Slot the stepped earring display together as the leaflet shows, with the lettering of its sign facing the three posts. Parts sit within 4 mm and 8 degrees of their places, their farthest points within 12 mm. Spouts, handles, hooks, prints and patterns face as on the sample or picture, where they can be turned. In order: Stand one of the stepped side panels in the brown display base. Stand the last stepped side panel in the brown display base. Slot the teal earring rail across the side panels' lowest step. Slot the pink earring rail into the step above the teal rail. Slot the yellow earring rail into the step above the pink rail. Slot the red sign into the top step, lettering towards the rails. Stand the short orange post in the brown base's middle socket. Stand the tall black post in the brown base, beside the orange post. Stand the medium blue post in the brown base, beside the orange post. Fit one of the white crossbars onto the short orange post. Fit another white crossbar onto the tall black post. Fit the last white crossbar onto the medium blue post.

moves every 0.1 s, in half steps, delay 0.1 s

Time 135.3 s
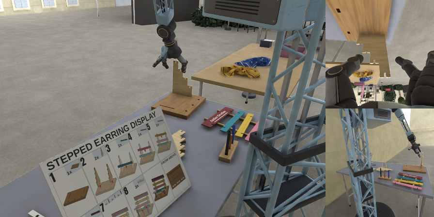C526 R520611620519588543414495550090t500442676i530624657m500555678r470624657e501451531

B493500500
B480500501
B466500501
B455500501
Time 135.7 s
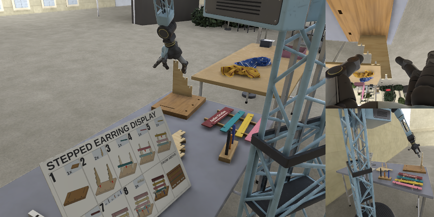C526 R522611616520588542413496550090t500442676i530624657m500556678r470624657e505451524

B447500501
B441500502
B439500502
B440500502
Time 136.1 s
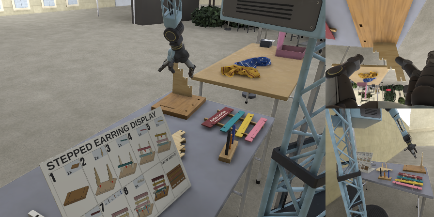C526 R532611594519588542413495550090t500442676i530624657m500555678r470624657e515451502

B444500502
R500502502 B452500501
B464500501
B477500501
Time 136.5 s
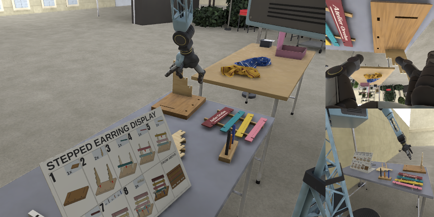C526 R541610573519588543413495549091t500442676i530624657m500555678r470624657e523451482

R498504504500500500500 B490500500
hold
hold
hold
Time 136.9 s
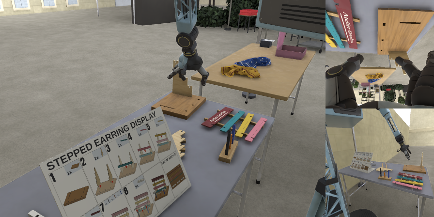C526 R542611569519588543413495549091t500442676i530624657m500555678r470624657e524452480

hold
hold
R500500500
hold
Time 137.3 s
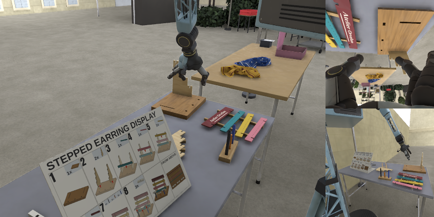C526 R542611569519588543413495549091t500442676i530624657m500555678r470624657e524451480

hold
R494508482496502502500t500504500m500496500
R486518460494502504500t500503500
R480528436490504508500t500510500i500495504m500485499r500495504
